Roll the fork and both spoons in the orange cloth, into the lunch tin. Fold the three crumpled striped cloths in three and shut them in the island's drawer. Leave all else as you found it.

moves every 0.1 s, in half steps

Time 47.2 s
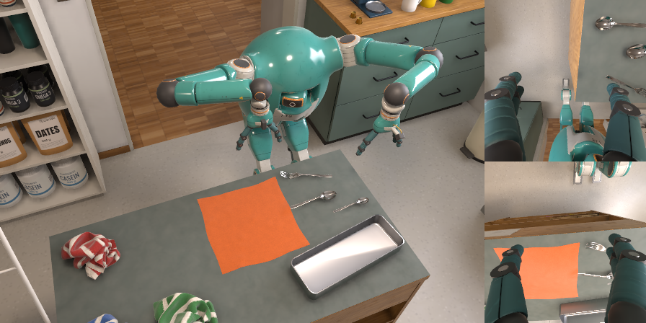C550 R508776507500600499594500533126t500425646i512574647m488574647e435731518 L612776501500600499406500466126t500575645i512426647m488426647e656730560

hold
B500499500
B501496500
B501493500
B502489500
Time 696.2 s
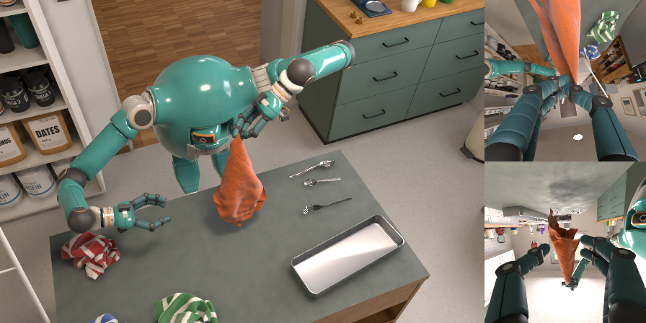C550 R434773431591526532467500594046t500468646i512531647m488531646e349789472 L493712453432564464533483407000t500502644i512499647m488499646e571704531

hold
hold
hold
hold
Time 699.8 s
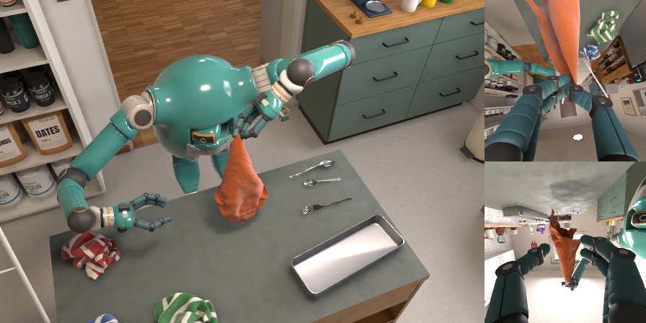C550 R434773431591526532467500594046t500468646i512531647m488531646e349789472 L493712453432564464533483407000t500502644i512499647m488499646e571704531

hold
hold
hold
hold
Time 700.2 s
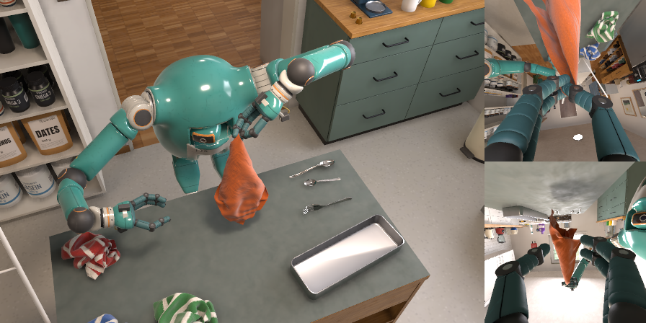C550 R434773431591526532467500594046t500468646i512531647m488531646e349789472 L493712453432564464533483407000t500502644i512499647m488499646e571704531

hold
R504500499502500498500 L502500498502490500500
R506498501 L503500495504480499500e503500504
R508498500501500496500 L505500495504476497500e502502502
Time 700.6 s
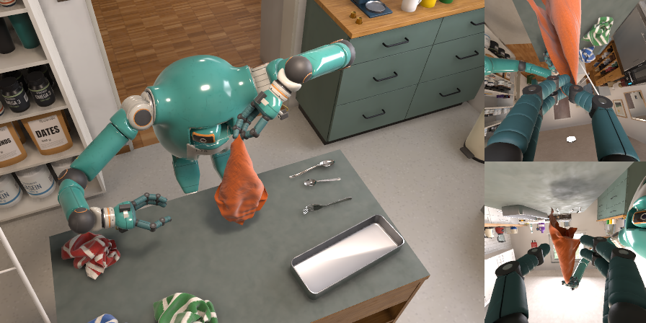C550 R435772431591525532467500594046t500468646i512531647m488531646e349790472 L493712452436565459542484410000t500502644i512499647m488499646e571704532

R508498500 L505500495506476497500e500502500
R509498502501500496500 L505498495506474497500e498500500
R507496503 L503498495506474499500
R506498501502500498500 L503500495506476499500e497498496
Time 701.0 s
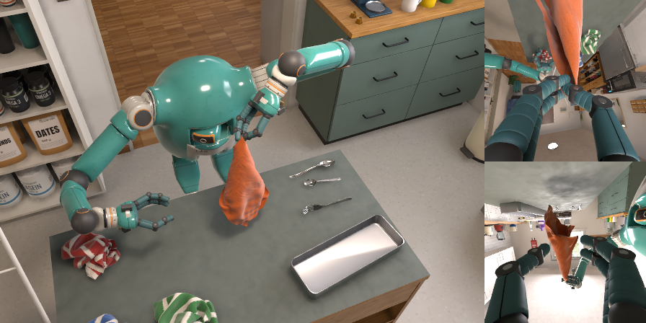C550 R437772432592522532467500594046t500468646i512531647m488531646e350791472 L494712451445567450558487419000t500502644i512499647m488499646e570703532

R508498500501500496500 L505500495506476497500e497500493
R508498500501500496500 L505502493506476497500e494500491
R509498502502500498500 L503498495504476497500e492498491
R507498503502500498500 L503498495506476497500e492498489
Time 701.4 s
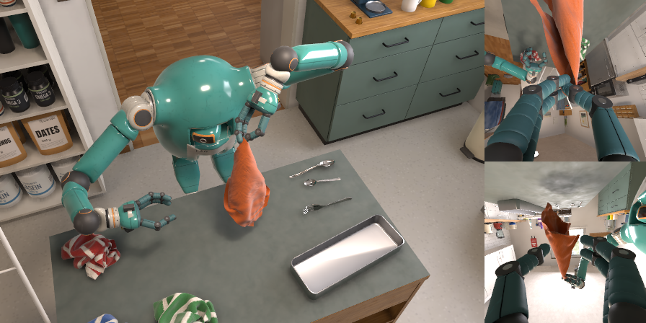C550 R439771432593519533467500594046t500468646i512531647m488531646e351793472 L496712449458571443573489432000t500502644i512500647m488499646e569703530

R506498501501500496500 L505498495506474499500e489496488
R508498500501500496500 L505500493506474499500e489498486
R508498500501500496500 L505500493506476497500
R508496500 L505500493506476497500e486492489
